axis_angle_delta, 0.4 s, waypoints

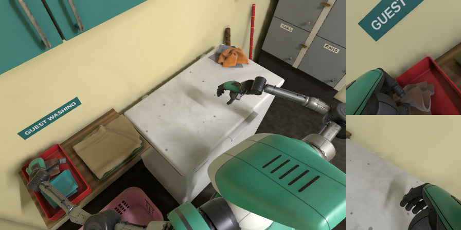R 495 -302 1001, 11 14 -98, 99 12 12, 49, tips 15 15 124, 21 79 125, 4 79 125, -13 80 122, -28 82 110. L 662 610 916, 20 5 -98, -95 -23 -21, 0, tips 15 -40 122, 16 -59 124, 7 -45 63, -10 -43 56, -22 -42 51. Base. Camera 5 263 1906, 50 -26 -83, -52 -85 -4

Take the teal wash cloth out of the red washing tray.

right position: 0.0 0.0 0.0; gripper: 4.9; thumb: 0.0 0.1 0.0; index: 0.0 0.0 0.0; middle: 0.0 0.0 0.0; ring: 0.0 0.0 0.0; little: 0.0 -0.1 0.0
left position: 0.4 1.8 2.9; rotation: 0.28 -0.96 -0.02 3.5; thumb: 0.5 -3.4 -2.0; index: 0.8 3.7 -2.2; middle: 0.0 0.1 0.1; ring: 0.0 0.0 0.0; little: 0.0 0.0 0.0
base: 0.0 0.0 0.0
